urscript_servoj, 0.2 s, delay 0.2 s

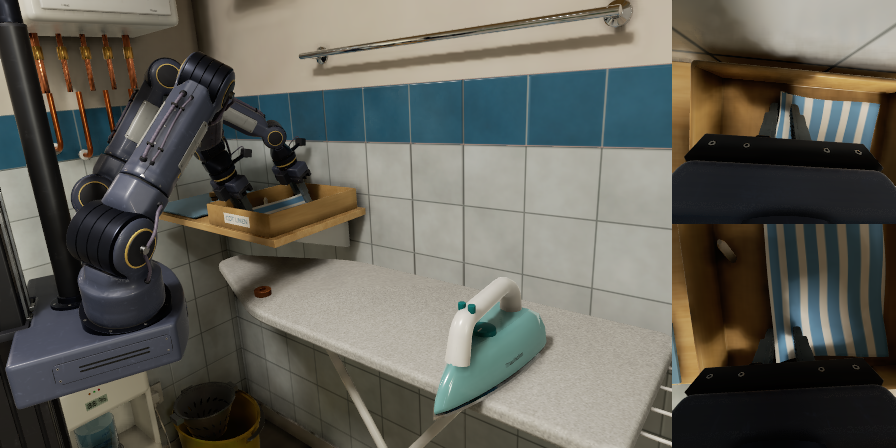R joints -38 54 25 89 -63 53 75, 413 198 1037, 40 14 -91, 33 -94 0, 26. L joints -13 37 -19 85 -26 36 33, 617 269 1038, 40 14 -91, 34 -94 0, 17. Torso joints 587. Base. Camera 43 -1079 1354, 43 86 -27, 88 -47 -8
servoj([-0.6715, 0.9472, 0.4450, 1.5619, -1.0972, 0.9323, 1.3175]) # right
rq_move(195) # right
servoj([-0.2235, 0.6534, -0.3332, 1.4901, -0.4488, 0.6263, 0.5829]) # left
rq_move(216) # left
set_torso([0.587])
set_base([0.000, 0.000, 0.0000])

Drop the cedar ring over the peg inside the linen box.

servoj([-0.6752, 0.9328, 0.4587, 1.5417, -1.0726, 0.9619, 1.2915]) # right
rq_move(149) # right
servoj([-0.2224, 0.6297, -0.3279, 1.4845, -0.4447, 0.6533, 0.5678]) # left
rq_move(144) # left
set_base([0.000, 0.000, -0.0003])
